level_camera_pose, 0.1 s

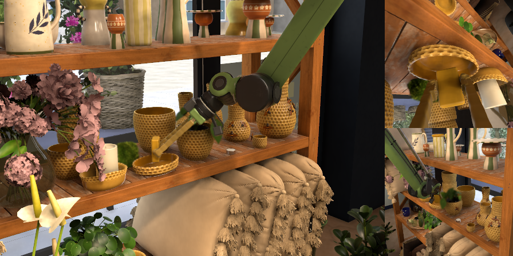R -98 384 1271, -74 67 1, -2 0 -100, 41. Camera 450, 0 25 97, 100 1 0
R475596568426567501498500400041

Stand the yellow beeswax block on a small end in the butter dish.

R475600568426567502498500400032
